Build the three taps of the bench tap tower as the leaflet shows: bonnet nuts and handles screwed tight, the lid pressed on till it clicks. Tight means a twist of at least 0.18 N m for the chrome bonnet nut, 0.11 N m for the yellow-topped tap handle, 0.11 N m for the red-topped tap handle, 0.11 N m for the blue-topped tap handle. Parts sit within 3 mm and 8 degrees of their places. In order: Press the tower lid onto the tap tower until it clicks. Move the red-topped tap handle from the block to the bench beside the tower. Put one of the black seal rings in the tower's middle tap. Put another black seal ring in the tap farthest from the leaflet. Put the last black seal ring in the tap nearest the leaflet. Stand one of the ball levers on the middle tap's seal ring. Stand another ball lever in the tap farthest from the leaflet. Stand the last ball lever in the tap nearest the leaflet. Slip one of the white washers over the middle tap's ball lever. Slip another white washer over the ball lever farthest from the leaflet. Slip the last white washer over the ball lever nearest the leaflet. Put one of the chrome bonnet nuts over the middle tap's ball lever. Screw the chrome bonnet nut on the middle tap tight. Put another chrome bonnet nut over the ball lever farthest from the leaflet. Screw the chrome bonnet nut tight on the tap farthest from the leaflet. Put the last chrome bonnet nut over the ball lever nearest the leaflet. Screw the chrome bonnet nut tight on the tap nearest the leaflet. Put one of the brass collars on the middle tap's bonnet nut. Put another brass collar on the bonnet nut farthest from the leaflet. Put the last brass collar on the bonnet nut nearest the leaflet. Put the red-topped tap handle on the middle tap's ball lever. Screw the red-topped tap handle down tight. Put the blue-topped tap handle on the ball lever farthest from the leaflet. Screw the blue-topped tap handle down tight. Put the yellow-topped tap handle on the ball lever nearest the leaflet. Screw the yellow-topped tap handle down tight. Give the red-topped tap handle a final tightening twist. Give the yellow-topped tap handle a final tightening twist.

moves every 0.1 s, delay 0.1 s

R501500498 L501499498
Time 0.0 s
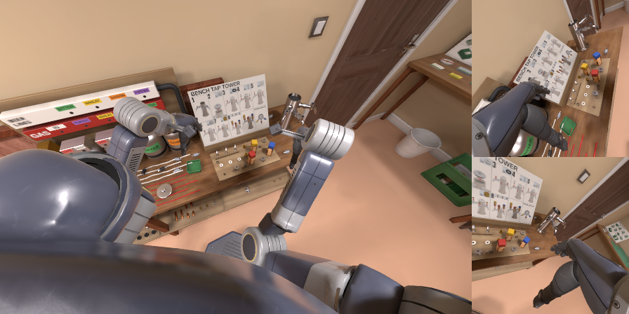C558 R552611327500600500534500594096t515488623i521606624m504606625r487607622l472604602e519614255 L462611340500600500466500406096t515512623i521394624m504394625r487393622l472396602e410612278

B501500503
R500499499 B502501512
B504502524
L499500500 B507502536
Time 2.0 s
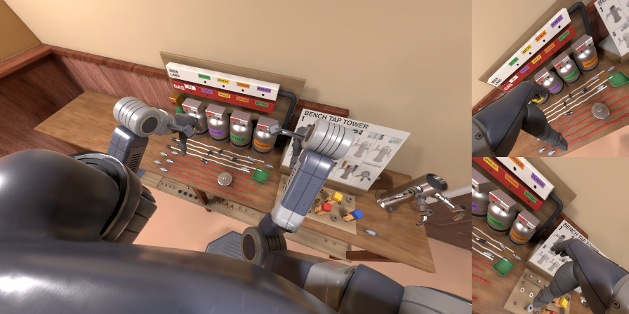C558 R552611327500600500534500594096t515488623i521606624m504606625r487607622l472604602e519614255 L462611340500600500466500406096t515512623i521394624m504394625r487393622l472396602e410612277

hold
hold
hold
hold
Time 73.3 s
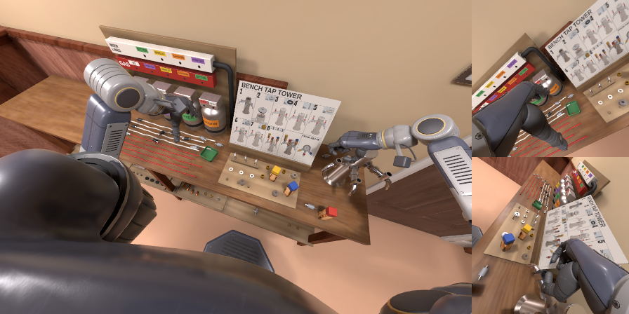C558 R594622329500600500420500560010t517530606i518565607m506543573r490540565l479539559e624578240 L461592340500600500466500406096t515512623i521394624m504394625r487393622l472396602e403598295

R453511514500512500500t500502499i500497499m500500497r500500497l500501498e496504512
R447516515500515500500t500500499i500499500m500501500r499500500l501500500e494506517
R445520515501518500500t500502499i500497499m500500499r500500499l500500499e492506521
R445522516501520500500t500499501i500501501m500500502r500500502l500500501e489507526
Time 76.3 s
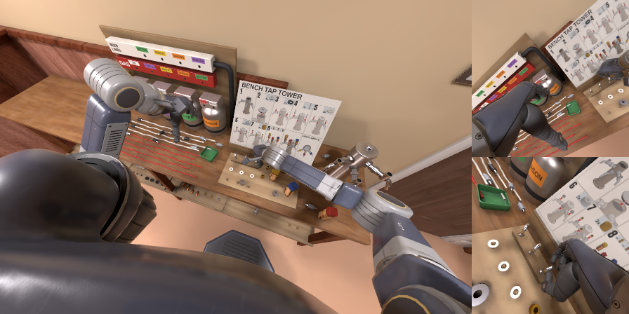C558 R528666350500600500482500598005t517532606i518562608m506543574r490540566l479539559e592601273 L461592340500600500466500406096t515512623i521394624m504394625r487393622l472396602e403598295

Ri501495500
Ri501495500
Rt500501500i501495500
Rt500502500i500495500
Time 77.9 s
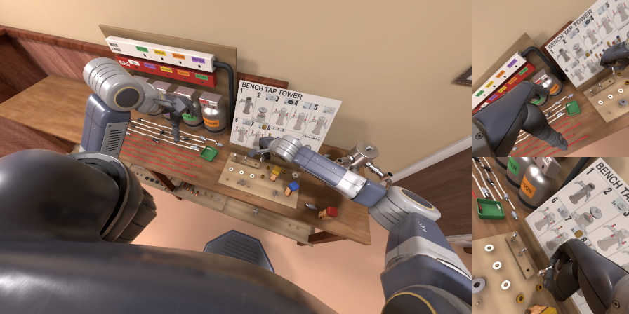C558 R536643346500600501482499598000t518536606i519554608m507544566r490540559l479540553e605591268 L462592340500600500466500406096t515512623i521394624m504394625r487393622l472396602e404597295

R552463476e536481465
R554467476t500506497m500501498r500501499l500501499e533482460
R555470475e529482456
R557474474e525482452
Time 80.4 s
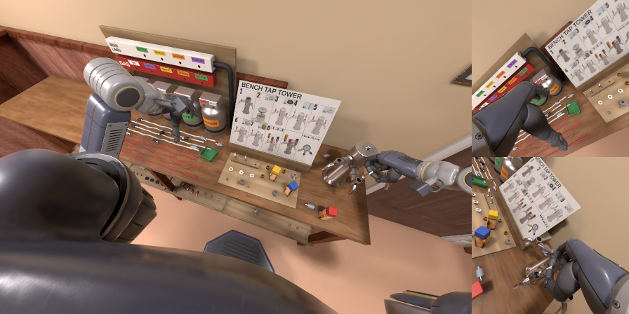C558 R616621311498600508474491596000t518536606i519554608m507545562r490542556l478542551e620585206 L461592340500600500466500406096t515512623i521394624m504394625r487393622l472396602e403598295

R499509499
R499508499
R499506499
R500504499
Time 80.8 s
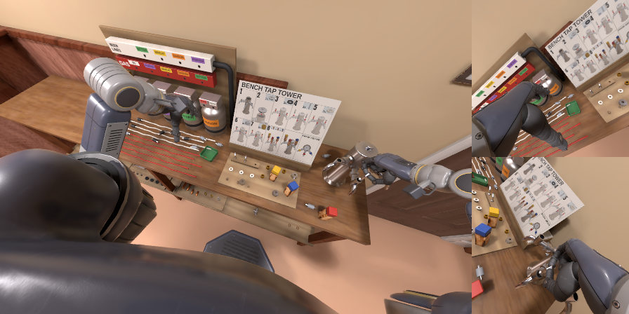C558 R616625311498600508474491596000t518536606i519554608m507545562r490542556l478542551e619587206 L461592340500600500466500406096t515512623i521394624m504394625r487393622l472396602e403598295

R500503499
R499502499e501498500
R499501499
hold
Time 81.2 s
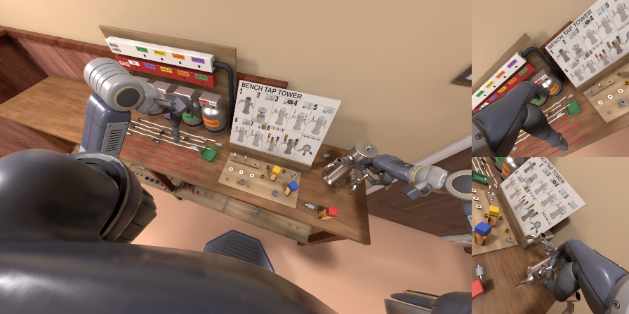C558 R616626311498600508474491596000t518536606i519554608m507545562r490542556l478542551e619587206 L461592340500600500466500406096t515512623i521394624m504394625r487393622l472396602e403598295

hold
R500502499
R500504499
R499504499
R499503499
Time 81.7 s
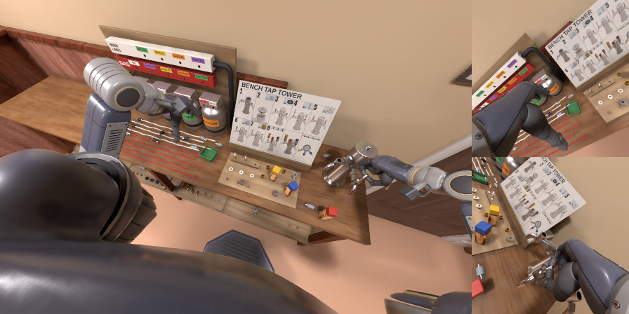C558 R616628311498600508474491596000t518536606i519554608m507545562r490542556l478542551e618588206 L461592340500600500466500406096t515512623i521394624m504394625r487393622l472396602e403598295

hold
hold
Rt500504499i501495497
Rt500501500i500498499
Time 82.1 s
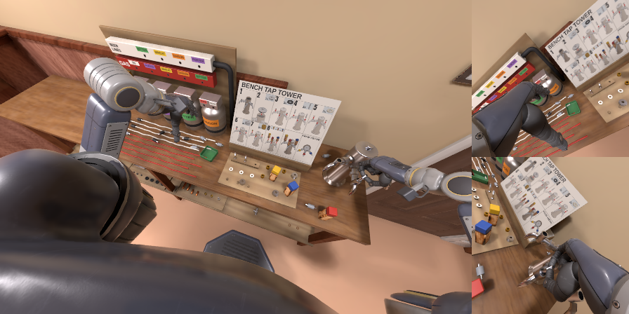C558 R616628311498600508474491596000t518535606i519555608m507545562r490542556l478542551e618588206 L461592340500600500466500406096t515512623i521394624m504394625r487393622l472396602e403598295

Rt500499500i500501500
Rt500498500i500502500
Rt500497500i499503500
Rt500495501i499504500
Rt500494501i499509500m500499505r500500503l501498502
Rt500498500i499507500m500498507r500499504l501497503
Rm500498508r500500505l500498505
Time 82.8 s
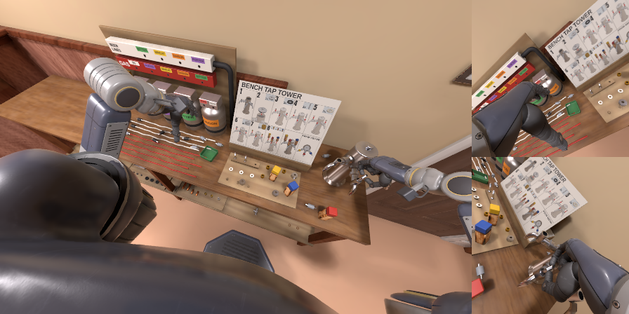C558 R616628311498600508474491596009t517529607i518562608m507544565r490542558l479540552e618588206 L461592340500600500466500406096t515512623i521394624m504394625r487393622l472396602e403598295

Rm500500506r500500504
Rm500501504r500500504l501500503
Rm500501503r500500502l501500502
Rr500500502
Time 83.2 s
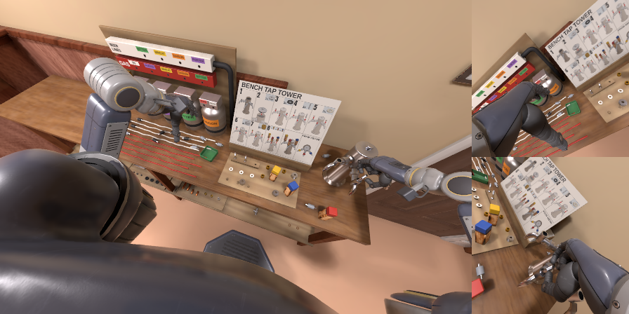C558 R616628311498600508474491596009t518530606i517564608m507543573r490542563l479539557e618588206 L461592340500600500466500406096t515512623i521394624m504394625r487393622l472396602e403598295

Rl500500502
hold
R500498499499499500500r500499501
R500492500496500499500
R498486501492500498500r500499501
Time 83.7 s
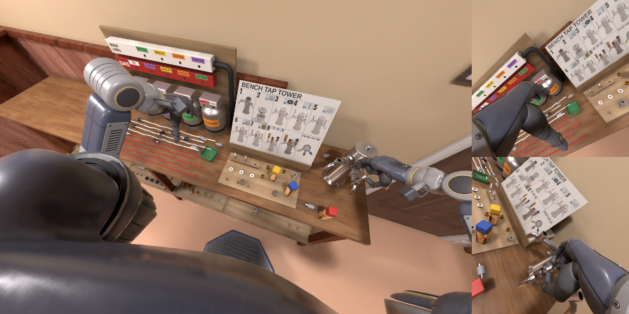C558 R617627311498600506474494596009t518530606i517564608m507543574r490541565l478539559e619587207 L461592340500600500466500406096t515512623i521394624m504394625r487393622l472396602e403598295

R493484503494500498500
R487486505
R473493510500502500500e505494512
R459500516500503500500e505497519
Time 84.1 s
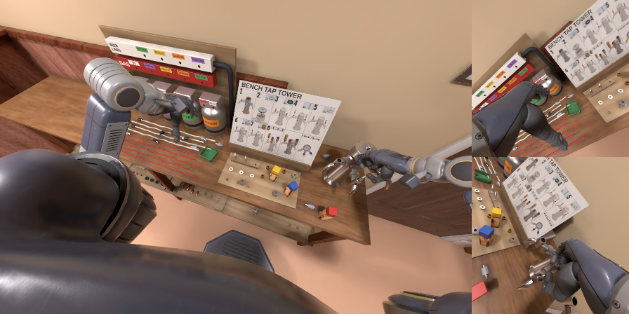C558 R610622313500600500475500597009t518530606i517564608m507543574r490540566l478539559e623581212 L461592340500600500466500406096t515512623i521394624m504394625r487393622l472396602e403597295

R449507521500504500500e503503528
R442512524500505500500e501507536
R440514524501506500500
R440515524501506500500
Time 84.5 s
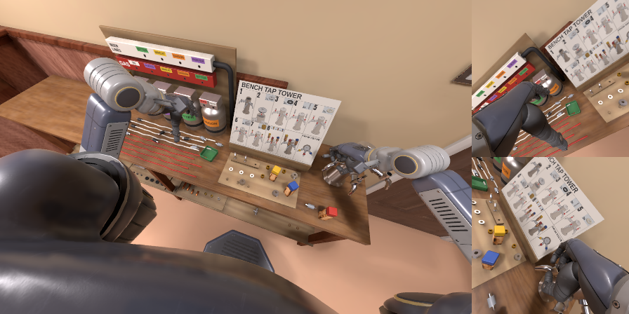C558 R586627324500600500482500598009t518530606i517564608m507543574r490540566l478539559e623584227 L461592340500600500466500406096t515512623i521394624m504394625r487393622l472396602e403598295

R441516524500507500500
R441517523500507500500e480518553
R442517523501507500500e475516552
R442518524501507500500e469516551
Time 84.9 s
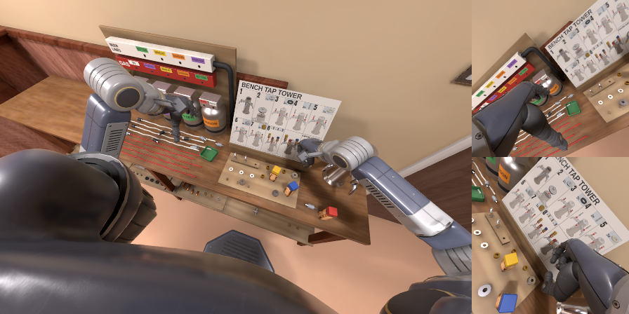C558 R560634335500600500492500600009t518530606i517564608m507543574r490540566l478539559e615592250 L461592340500600500466500406096t515512623i521394624m504394625r487393622l472396602e403598295

R442519524501507500500e463515550
R442520523501507500500e459512547
R443521522500507500500e455508543
R445522522500506500500e452505538
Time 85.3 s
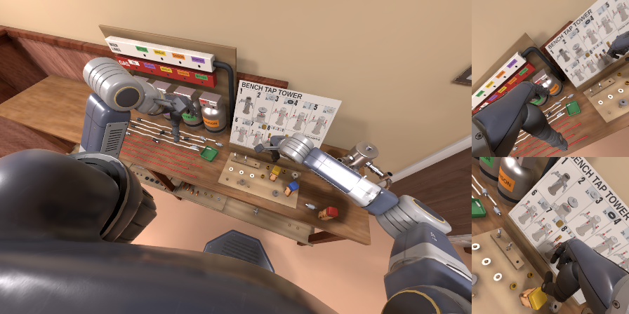C558 R535643346500600499503501600009t518530606i517564608m507543574r490540566l478539559e597597271 L461592340500600500466500406096t515512623i521394624m504394625r487393622l472396602e403597295

R450522520501504500500e454504531
R458521517501503501500e460502523
R472517512501502501500
R486512506
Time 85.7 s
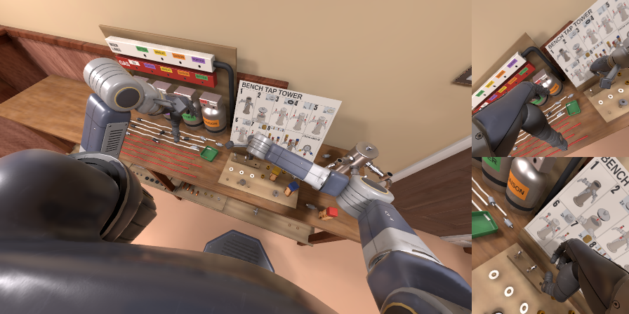C558 R516653353500600500508500600009t518530606i517564608m507543574r490540566l478539559e580598282 L462592340500600500466500406096t515512623i521394624m504394625r487393622l472396602e404598295

R496506502501501500500
hold
hold
R501499499
